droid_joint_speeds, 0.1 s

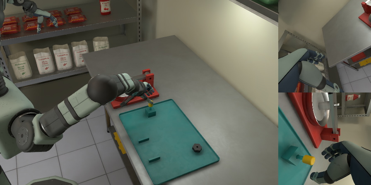R joints 141 32 24 107 15 9 -88, 599 -222 112, 48 -35 -81, 59 81 0, 48, tips 12 9 105, 18 70 105, 4 69 106, -10 70 102. L joints 168 -14 -59 106 -61 -33 1, 429 342 320, 0 0 -100, -100 0 0, 81, tips 13 10 103, 18 -89 104, 3 -89 105, -11 -90 102. Torso joints 598. Base. Camera -75 -874 915, 53 57 -64, 73 -68 -1

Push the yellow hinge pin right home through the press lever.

[-0.03, -0.02, 0.01, -0.04, -0.01, -0.01, 0.00, 0.40, 0.000, 0.000, 0.000, 0.000, 0.000, 0.000, 0.000, 0.000, 0.000, 0.000, 0.000, 0.000, 0.00, 0.00, 0.00, 0.00, 0.00, 0.00, 0.00, 0.00, 0.000, 0.000, 0.000, 0.000, 0.000, 0.000, 0.000, 0.000, 0.000, 0.000, 0.000, 0.000, 0.000, 0.000, 0.000, 0.00]
